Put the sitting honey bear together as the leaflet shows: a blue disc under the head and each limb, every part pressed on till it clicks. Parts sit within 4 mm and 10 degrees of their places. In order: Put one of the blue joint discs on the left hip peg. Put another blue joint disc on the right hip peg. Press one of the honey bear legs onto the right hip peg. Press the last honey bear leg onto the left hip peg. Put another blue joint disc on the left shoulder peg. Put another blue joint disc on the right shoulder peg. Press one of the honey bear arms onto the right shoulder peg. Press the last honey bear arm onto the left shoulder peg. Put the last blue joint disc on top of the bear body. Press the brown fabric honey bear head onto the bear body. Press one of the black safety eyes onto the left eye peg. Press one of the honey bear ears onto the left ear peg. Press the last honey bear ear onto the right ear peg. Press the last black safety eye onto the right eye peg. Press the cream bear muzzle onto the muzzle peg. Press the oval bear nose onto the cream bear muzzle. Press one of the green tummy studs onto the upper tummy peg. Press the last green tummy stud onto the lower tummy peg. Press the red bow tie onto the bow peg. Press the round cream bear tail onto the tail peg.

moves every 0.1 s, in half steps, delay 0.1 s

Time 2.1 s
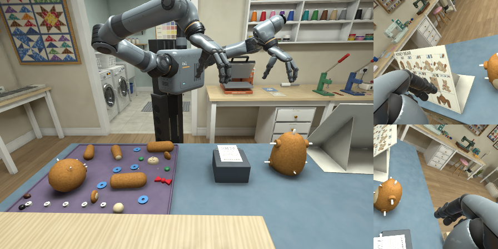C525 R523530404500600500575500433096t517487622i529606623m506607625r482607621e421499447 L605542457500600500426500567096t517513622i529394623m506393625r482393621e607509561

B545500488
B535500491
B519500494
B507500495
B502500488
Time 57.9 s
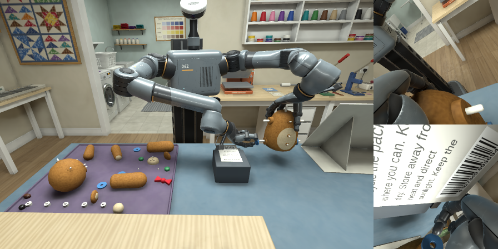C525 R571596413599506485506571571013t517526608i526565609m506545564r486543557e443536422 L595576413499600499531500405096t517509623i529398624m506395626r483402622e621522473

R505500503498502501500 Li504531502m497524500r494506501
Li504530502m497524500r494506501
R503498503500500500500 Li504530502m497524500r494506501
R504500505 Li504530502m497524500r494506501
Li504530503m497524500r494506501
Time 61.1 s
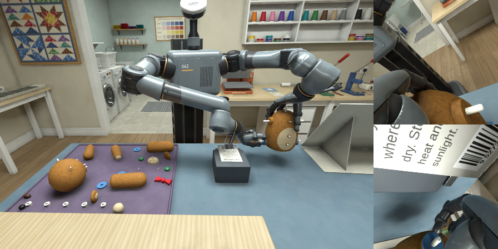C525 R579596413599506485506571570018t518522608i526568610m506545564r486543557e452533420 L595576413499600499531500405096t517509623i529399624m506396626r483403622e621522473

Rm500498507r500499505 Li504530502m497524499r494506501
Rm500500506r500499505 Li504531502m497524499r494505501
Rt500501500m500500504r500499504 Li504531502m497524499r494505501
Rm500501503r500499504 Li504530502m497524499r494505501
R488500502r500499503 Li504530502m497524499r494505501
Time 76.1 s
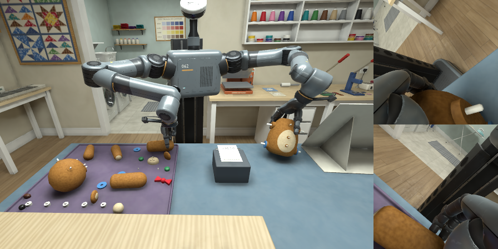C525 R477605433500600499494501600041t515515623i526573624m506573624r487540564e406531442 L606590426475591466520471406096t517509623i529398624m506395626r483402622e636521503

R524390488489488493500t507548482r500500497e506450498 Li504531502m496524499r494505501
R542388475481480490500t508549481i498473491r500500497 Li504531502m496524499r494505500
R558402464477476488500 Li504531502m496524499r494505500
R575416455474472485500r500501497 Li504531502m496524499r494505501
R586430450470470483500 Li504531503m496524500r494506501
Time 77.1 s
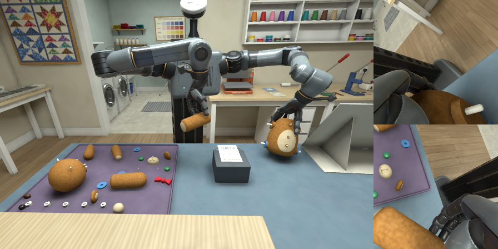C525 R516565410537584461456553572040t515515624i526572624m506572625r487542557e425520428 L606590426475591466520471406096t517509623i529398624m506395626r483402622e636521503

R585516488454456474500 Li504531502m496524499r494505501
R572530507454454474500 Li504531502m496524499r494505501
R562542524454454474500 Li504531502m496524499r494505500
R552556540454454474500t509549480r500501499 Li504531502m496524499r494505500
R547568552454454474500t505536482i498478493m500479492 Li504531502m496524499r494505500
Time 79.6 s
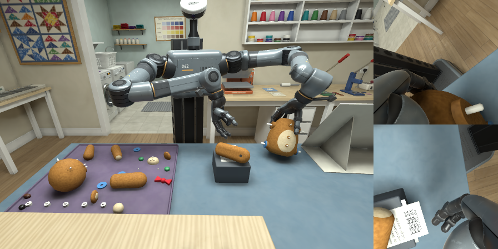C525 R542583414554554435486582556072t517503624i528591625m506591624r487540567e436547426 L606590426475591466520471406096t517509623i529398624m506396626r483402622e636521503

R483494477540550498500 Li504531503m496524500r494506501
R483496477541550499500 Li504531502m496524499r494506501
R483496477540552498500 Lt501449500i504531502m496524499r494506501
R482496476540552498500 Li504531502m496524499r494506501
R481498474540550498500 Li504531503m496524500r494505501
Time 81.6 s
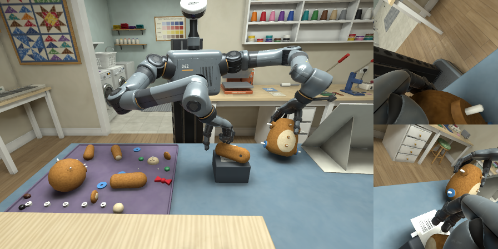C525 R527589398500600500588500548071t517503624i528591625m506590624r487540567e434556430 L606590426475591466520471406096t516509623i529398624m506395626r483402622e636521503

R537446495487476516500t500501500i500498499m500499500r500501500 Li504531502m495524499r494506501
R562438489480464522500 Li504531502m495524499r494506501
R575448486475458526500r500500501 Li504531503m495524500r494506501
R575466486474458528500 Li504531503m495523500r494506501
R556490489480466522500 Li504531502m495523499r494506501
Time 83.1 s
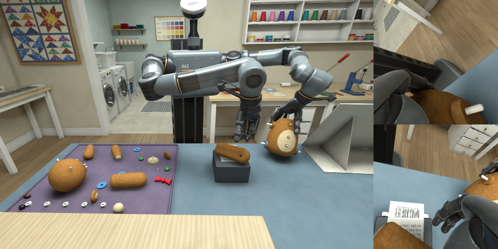C525 R547582391479593469553537576068t517504624i527589624m506589624r487540567e468540421 L606590426475591466520471406096t517509623i529398624m506396626r483402622e636521503

R490546488500498500500 Li504531502m495524499r494506501
R491540489 Li504531502m495524499r494505501
R492530491 Li504531502m495524499r494505501
R495518494 Li504531502m495524499r494505501
R497508497 Li504531502m495524499r494505501
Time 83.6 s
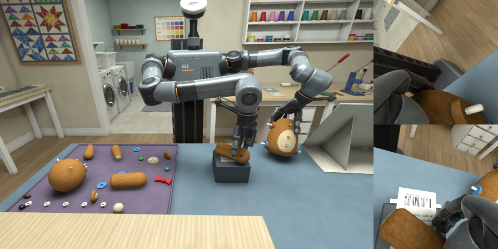C525 R545593388479593469552537577068t517504624i527589624m506589624r487540567e467545422 L606590426475591466520471406096t517509623i529398624m506396626r483402622e636521503

Li504531502m495524499r494505501
Ri500500501 Li504531503m495524500r494505500
Li504531503m495524500r494505500
Rt500501500i500497501m500499500 Li504531502m495524499r494505500
R499500498t500505500i500495500m500495500 Li504531502m495524499r494506501
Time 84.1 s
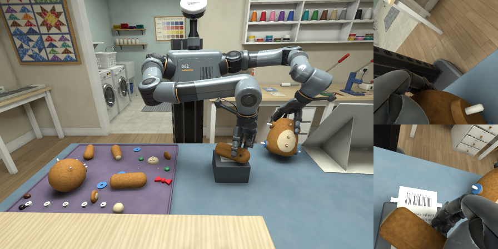C525 R545593388479593469552537577068t517504624i527588625m506589624r487540567e467545422 L606590426475591466520471406096t517509623i529398624m506395626r483402622e636521503

R499498498i500496500 Li504531502m495524499r494506501
R498494501t500505500i500497500m500495500 Li504531502m495524499r494506501
Rt500505500i500496500m500495500 Li504531502m495524499r494506501
Ri500496500m500495500 Li504531502m495523499r494506501
Rt500504500i500496500m500495500 Li504531502m495523499r494506501
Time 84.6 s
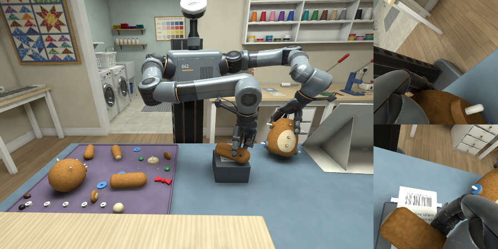C525 R545592388479593469552537577054t517511624i527582625m506582624r487540567e467545422 L606590426475591466520471406096t517509623i529398624m506396626r483402622e636521503

R500500500t500504500i500495500m500495500 Li504531502m495523499r494506501
Rt500504500i500495500m500495500 Li504531503m495523500r494506501
Rt500504500i499494500m500495500 Li504531503m495523500r494506501
Rt500504500i499494500m500495500 Li504531502m495524499r494506501
Rt500502500i500498500m500499500 Li504531502m495524499r494505501
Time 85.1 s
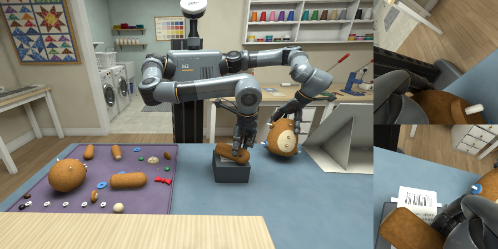C525 R545593388479593469552537577043t517515624i526575625m506575625r487540567e467545422 L606590426475591466520471406096t517509623i529398624m506395626r483402622e636521503

Rt502522496i499490498m500491497r500500498 Li504531502m495524499r494505501
Rt504540488i499481495m500483494r500500497 Li504531502m495523499r494505501
Rt505548480i498475492m500478491r500500497 Li504531502m495524499r494505501
Rm500478491r500500497 Li504531503m495524500r494505501
Rt506548479i498473491m500475490r500500497 Li504531503m495524500r494505501
Rr500500497 Li504531502m495524499r494505501
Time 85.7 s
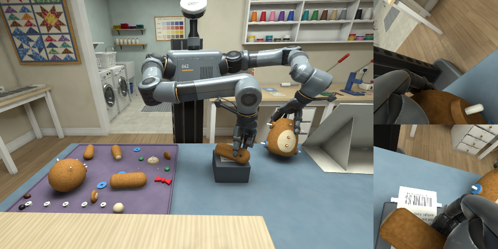C525 R545592388479593469552537577038t516519623i526574625m506574624r487540564e467545422 L606590426475591466520471406096t517509623i529398624m506396626r483402622e636521503

Rr500500497 Li504532502m495524499r494505501
Li504532502m495524499r494505500
Rt508548479r500501497 Li504531502m495524499r494505500
Li504531502m495524499r494505500
R497480500500504497500 Li504531502m495524499r494506501
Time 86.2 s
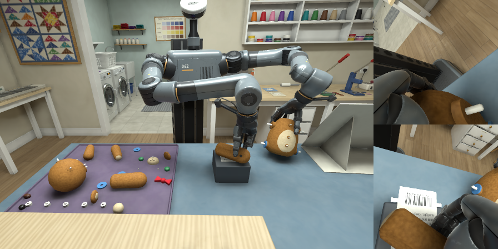C525 R545592388479593469552537577038t515519623i526574625m506574624r487541559e467545422 L606590426475591466520471406095t517509623i529398624m506396626r483402622e636521503

R495452497500510494500r500501498 Li504531502m495524499r494506501
R488434492498522488500e469478492 Li504531502m495524499r494506501
R482430489499532483500e452480493 Li504531502m495523499r494506501
R477440485498538479500 Li504531503m495523500r494506501
R474458482498540479500 Li504531503m495523500r494506501
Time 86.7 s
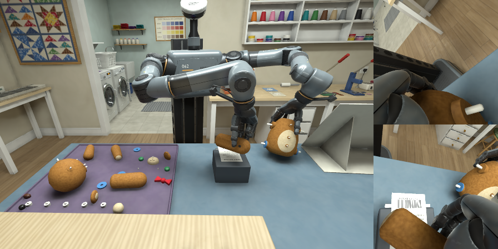C525 R543580386482594471566533567038t516519623i526574625m506574624r487542556e461541421 L606590426475591466520471406096t517509623i529398624m506396626r483402622e636521503

R473470481498540479500 Lt502449500i504531502m495524499r494506501
R473476481498538476500 Li504532502m495524499r494506501
R470482481498538476500 Li504531502m495524499r494506501
R468486480498538479500 Li504531502m495523499r494505501
R469490479498538479500 Li504531502m495523499r494505501
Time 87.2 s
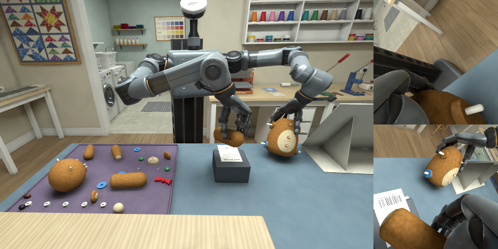C525 R536572381492596474592517536038t516519623i526574625m506574624r487542556e444545423 L606590426475591466520471406095t517509623i529398624m506396626r483402622e636521503

R470494481496538477500 Li504531502m495524499r494505501
R470498481496540477500 Li504531502m495524499r494505501
R469502479498540479500 Li504531502m495524499r494505501
R469504479498538479500 Li504531502m495524499r494505501
R469508482496538477500t509548479r500501500 Li504531502m495524499r494505501
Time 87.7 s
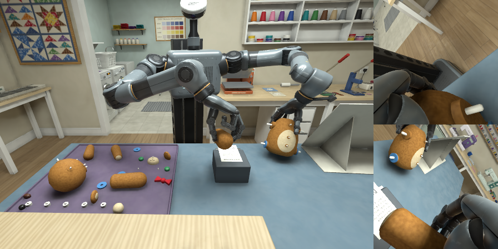C525 R528571375502596472600497499038t516519623i526574625m506574624r487542556e429551429 L606590426475591466520471406095t517509623i529398624m506396626r483402622e636521503

R469512482496538477500 Li504531502m495524499r494505501
R470516481498538476500 Li504531503m495524500r494505500
R470518481496538477500 Li504531503m495524500r494505500
R470524481498538479500 Li504531502m495524499r494505501
R470528481498540479500 Li504531502m495524499r494506501
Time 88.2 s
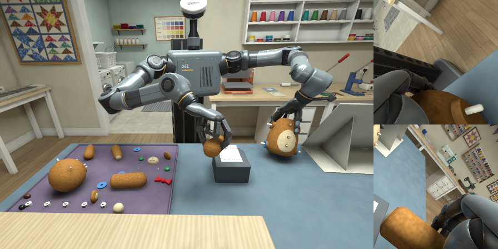C525 R520574369512593466590475463038t518519624i526574625m506573624r486543556e420560439 L606590426475591466520471406095t517509623i529398624m506395626r483402622e636521503

R472532482498540479500 Li504531502m495524499r494506501
R474538482496538477500 Li504531502m495524499r494505501
R474544482496538477500 Li504531502m495524499r494505501
R474556482498540479500 Li504531502m495524499r494505501
R477564483498540479500 Li504531502m495524499r494505501
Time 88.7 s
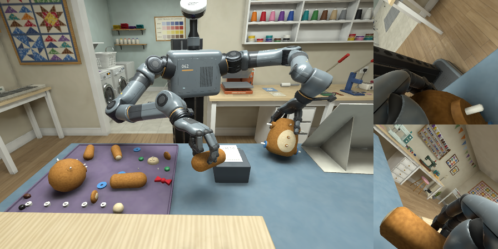C525 R512584364518589459563458435038t518519624i526574625m506573624r486543556e420577451 L606590426475591466520471406095t517509623i529398624m506396626r483402622e636521503

R481578487496538480500 Li504531502m495524499r494505501
R484590490496534483500 Li504531502m495524499r494505501
R489584493497524487500 Li504531502m495524499r494505500
R496566498498512494500 Li504531502m495524499r494505500
R500544500 Lt503449500i504531502m495524499r494505501
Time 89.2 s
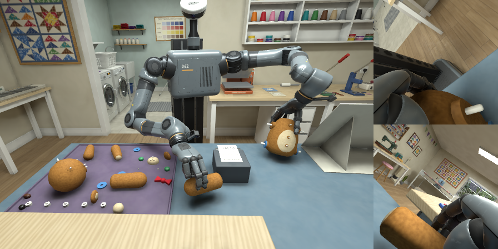C525 R507604360519585451531447421038t518519624i526574625m506573624r486543556e433595469 L606590426475591466520471406095t517509623i529398624m506396626r483402622e636521503

R500526500500502500500 Li504531502m495524499r494506501
R500512500t505548479 Li504531502m495524499r494506501
R498506501 Li504531502m495524499r494505501
Li504531502m495524499r494505501
Li504531502m495524499r494505501
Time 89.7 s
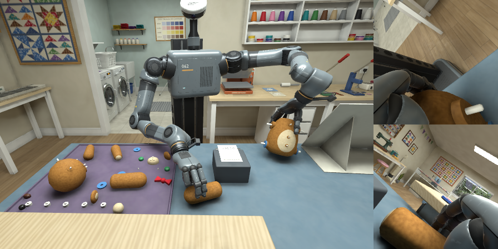C525 R507611360518584450528447420038t517519623i526574625m506573624r486543556e436598472 L606590426475591466520471406095t517509623i529398624m506396626r483402622e636521503

R499500498500500500500 Li504531502m495524499r494505501
Li504531502m495524499r494505501
Li504531502m495524499r494505501
Li504532502m495524499r494505500
Li504532502m495524499r494505500
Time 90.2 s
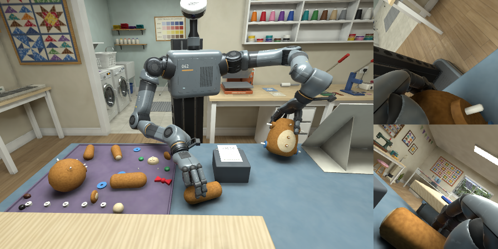C525 R507611360518584450528447420038t517519623i526574625m506573624r486543556e436598472 L606590426475591466520471406095t517509623i529398624m506396626r483402622e636521503

Li504531502m495524499r494505500
Li504531502m495524499r494506501
Li504531502m495524499r494506501
Li504531502m495524499r494506501
Rt503531491i499483496m500485495 Li504531502m495524499r494506501
Rt500506500i500497500m500497500 Li504531502m495524499r494506501
Rt500499500i500501500m500501500 Li504531502m495524499r494506501
Rt500499500i500501500m500501500 Li504531502m495523499r494506501
Rt500499500i500502500m500502500 Li504531502m495523499r494506501
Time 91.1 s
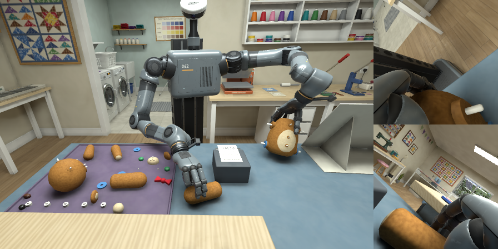C525 R507611360518584450529447420042t517517624i526575625m506574625r486543556e436598472 L606590426475591466520471406095t517509623i529398624m506396626r483402622e636521503

Rt500498500i500502500m500502500 Li504532502m495524499r494506501
Rt500493499i501507499m500507499r500499503 Li504532502m495524499r494506501
Rt500490499i501511499m500513499r500498506 Li504531502m495523499r494506501
Rt500489500i501513500m500514500r500497507 Li504531502m495523499r494505501
Rt500493500i501507500m500508500r500499506 Li504531502m495523499r494505501
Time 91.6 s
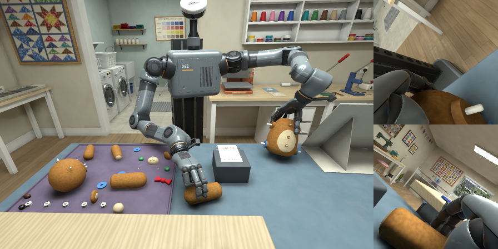C525 R507611360518585450528447420060t517509623i527585624m506585624r487541560e436598472 L606590426475591466520471406095t517509623i529398624m506396626r483402622e636521503

Ri500502500m500501500r500500504 Li504532502m495524499r494505501
Rr500500503 Li504532503m495524500r494505501
Rt500495500 Li504532502m495523499r494505501
Li504532502m495523499r494505501
R498502501501502502500t500494500 Li504532502m495524499r494505501
R501504502507506502500 Li504532502m495524499r494505501
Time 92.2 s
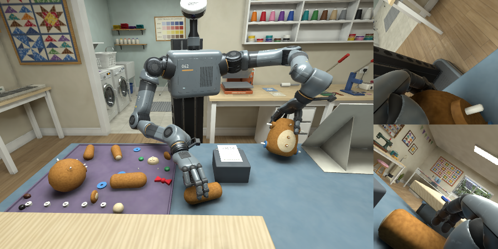C525 R507610360518585450528447420066t517507624i527589625m506589624r487540566e436597472 L606590426475591466520471406095t517509623i529398624m506396626r483402622e636521503

R503504500511506504500t500494500 Li504532502m495523499r494505500
R503504500514504504500t500494500 Li504532502m495523499r494505500
R502504499517502504500t500494500 Li504532502m495523499r494505500
R499502498517500504500 Li504532502m495523499r494506501
R499502498515500505500t501495499 Li504532502m495524499r494506501
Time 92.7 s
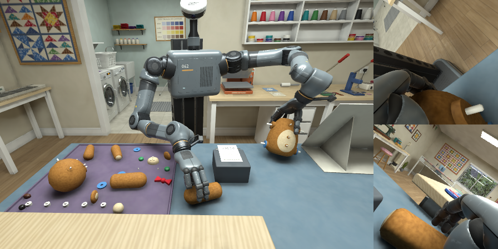C525 R508611360513591460527458413069t516504624i527589625m506589624r487540566e438596467 L606590426475591466520471406095t517509623i529398624m506395625r483402622e636521503

R500500497515500505500 Li504532502m495523499r494506501
R500500497515500505500 Li504532502m495523499r494506501
R500498497515500505500t500501500 Li504532502m495523499r494506501
R500498497518500506500t500504500 Li504532502m495523499r494506501
R500496497518500506500 Li504532502m495523499r494506501
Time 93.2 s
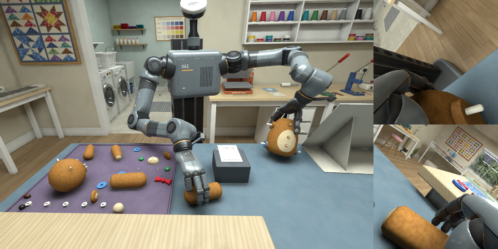C525 R507612359508596474529473408072t517501623i527589625m506589624r487540566e438593461 L606590426475591466520471406095t517509623i529398624m506396625r483402622e636521503

R500496497515500505500 Li504532502m495523499r494506501
R500498497515500505500 Li504532502m495523499r494506501
R499500498517500504500 Li504532502m495523499r494506501
R500498497517500504500 Li504532502m495523499r494506501
R500498497515500505500 Li504532502m495523499r494506501
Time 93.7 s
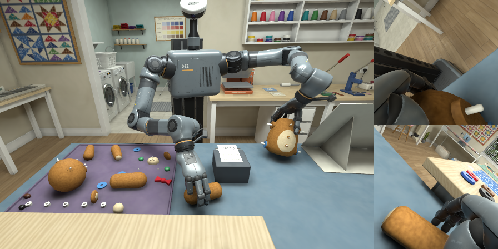C525 R507612359504599490530489405069t517504623i527589625m506589624r487540566e441589454 L606590426475591466520471406095t517509623i529398624m506396625r483402622e636521503

R502498499515500505500 Li504532502m495523499r494506501
R502500499516500507500 Lt504449500i504532502m495523499r494505501
R500500497516500507500 Li504532502m495523499r494505501
R500500497517500504500 Li504532502m495523499r494505501
R500498497517500504500 Lt503449500i504532502m495523499r494505501
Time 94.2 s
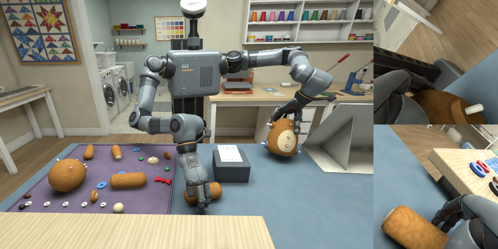C525 R508612359498600506530506405069t517504623i527589625m506589624r487540566e445585447 L606590426475591466520471406095t518509623i529398624m506396625r483402622e636521503

R502498499515500505500 Li504532503m495523500r494505501
R500498500515500505500 Li504532503m495523500r494505500
R499498498515500505500 Li504532502m495523499r494505500
R500498497515500505500 Li504532502m495523499r494505501
R500500497517500504500 Li504532502m495523500r494506501
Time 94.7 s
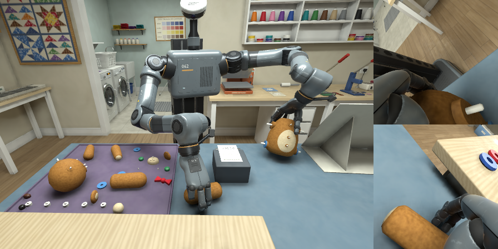C525 R508612359494598521529522407069t517504623i527589625m506589624r487540566e450581441 L606590426475591466520471406095t518509623i529399624m506396626r483402622e636521503

R500498497517500504500 Li504531502m495523500r494506501
R500498497515500505500 Lt502449500i504532502m495523499r494505501
R500498497512500505500 Li504532502m495523499r494505501
R500498500510500505500 Li504532502m495523499r494505501
Li504532502m495523499r494505501
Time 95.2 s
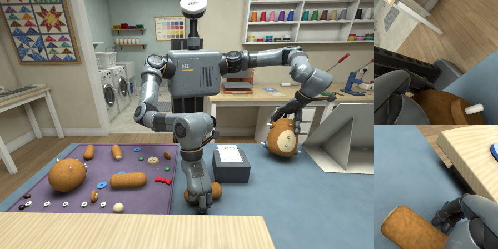C525 R508612358489593535528536411069t517504623i527589625m506589624r487540566e455575436 L606590426475591466520471406095t517509623i529398624m506396626r483402622e636521503

Li504531502m495523499r494505501
Li504531502m495523500r494505500
Li504532502m495523500r494505500
R500500500t499507500i500495500m500496500 Li504532502m495523499r494505501
R499502498m500495500 Li504532502m495523499r494506501
R500504497t500506500i499495500m500495500 Li504531502m495523499r494506501
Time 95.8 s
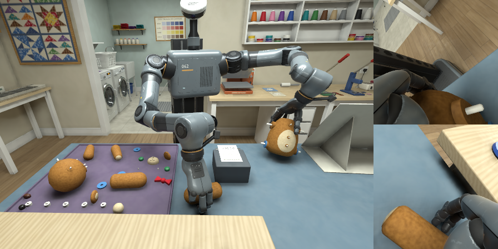C525 R508611358489593536528537412067t517505623i527588625m506588624r487540566e456574435 L606590426475591466520471406095t517509623i529398624m506396626r483402622e636521503

R500502500t500505500i500495500m500495500 Li504531503m495523500r494505501
Rt500505500i500495500m500495500 Li504532503m495523500r494505501
Ri500495500m500495500 Li504532502m495523499r494505501
Rt500504500i500495500m500495500 Li504532502m495524499r494505501
Rt500499500i500501500m500499500 Li504532502m495524499r494505501
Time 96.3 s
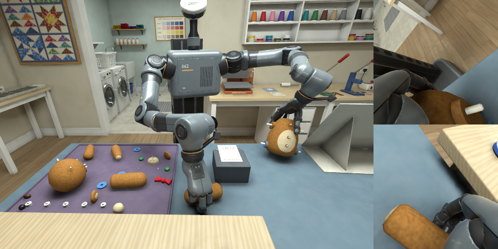C525 R508612358489593536528537412050t517513623i527580625m506580624r487540566e456574435 L606590426475591466520471406095t517509623i529398624m506395626r483402622e636521503

Rt501515498i500494499m500495499r500500499 Li504531502m495523499r494505501
Rt503534492i499485497m500486496r500500497 Lt502449500i504532502m495523499r494505500
Rt505548483i498475495m500477493 Li504532502m495523499r494505500
Ri498475494m500477492r500500497 Li504532503m495523500r494505500
Rt506546482i498472493m500474491r500500497 Li504532502m495523500r494506501
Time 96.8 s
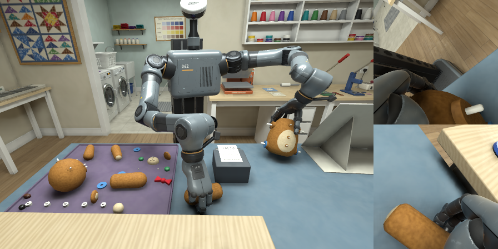C525 R508612358489593536528537412044t516518623i526579624m506579624r487540564e456574435 L606590426475591466520471406095t517509623i529398624m506396625r483402622e636521503

R500498500499500498500r500500497 Li504532502m495523499r494506501
R498496501495500497500r500500497 Li504532502m495524499r494507501
R498494504489500496500r500500497e477512509 Li504531502m495523499r494506501
R498494504486500496500 Li504531502m495523499r494506501
R497496505486500493500 Li504531502m495523499r494506501
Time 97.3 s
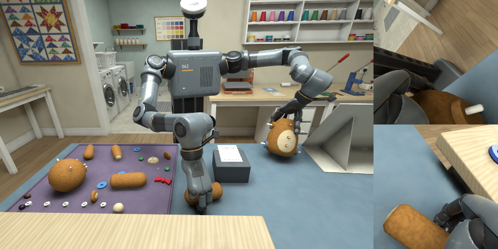C525 R508611358490595530529532410044t516518623i526578624m506579624r487540559e454576436 L606590426475591466520471406095t517509623i529398624m506396625r483402622e636521503

R498498504486500493500r500501498 Li504531503m495523500r494506501
R498500504486500496500 Li504531503m495523500r494506501
R498500504486500496500 Li504531502m495523499r494506501
R498500504488500495500r500502499 Li504532502m495524499r494506501
R498500504488500495500 Li504532502m495524499r494506501
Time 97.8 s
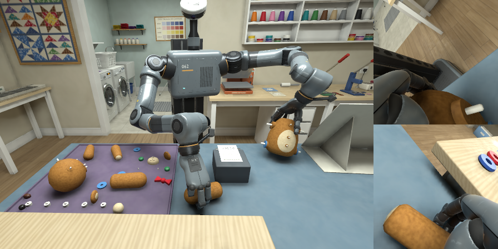C525 R508612359495598517530518406044t516518623i526578624m506578624r487541557e449581441 L606590426475591466520471406095t517509623i529398624m506396626r483402622e636521503

R498498504485500495500 Li504531502m495523499r494506501
R498498504485500495500 Li504531502m495523499r494505501
R498500504488500495500 Li504531502m495523499r494505501
R498500504488500495500 Li504531503m495523500r494505501
R498500504486500496500 Li504532503m495523500r494505501
